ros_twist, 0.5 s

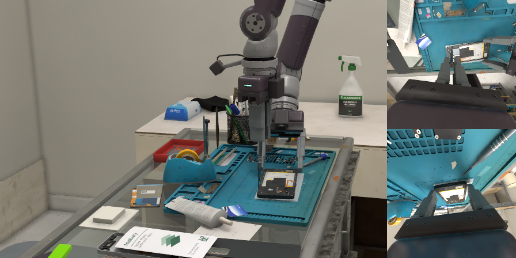R 401 75 28, -8 59 -80, -99 -15 0, 74. L 415 206 134, -1 0 -100, -23 -97 0, 14. Base. Camera 121 1414 486, 33 -91 -26, -94 -33 -3

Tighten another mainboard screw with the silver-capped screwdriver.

right_twist: {linear: {x: 0.000, y: 0.000, z: 0.000}, angular: {x: 0.00, y: 0.00, z: 0.00}}
right_gripper: {position: 0.068}
left_twist: {linear: {x: 0.002, y: 0.001, z: -0.006}, angular: {x: 0.00, y: 0.00, z: 0.00}}
left_gripper: {position: 0.000}
cmd_vel: {linear: {x: 0.000, y: 0.000}, angular: {z: 0.000}}
